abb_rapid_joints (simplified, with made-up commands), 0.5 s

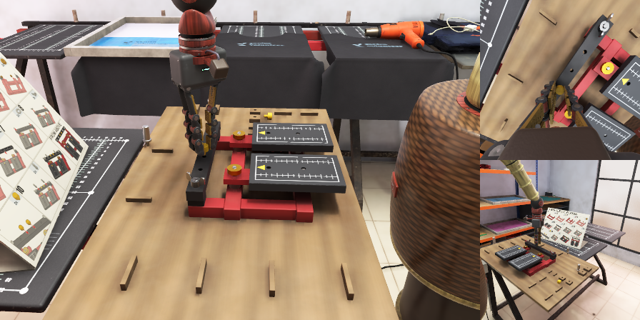R joints -7 18 36 89 0 36 52, 587 71 112, 0 0 -100, -71 -71 0, 18. Torso joints 261. Camera 370 729 461, 18 -85 -50, -98 -21 -1
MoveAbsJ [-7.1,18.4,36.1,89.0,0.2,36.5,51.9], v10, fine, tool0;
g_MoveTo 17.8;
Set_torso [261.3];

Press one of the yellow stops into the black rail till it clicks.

MoveAbsJ [-7.1,18.9,36.5,88.9,0.2,35.5,51.9], v20, fine, tool0;
g_MoveTo 9.8;
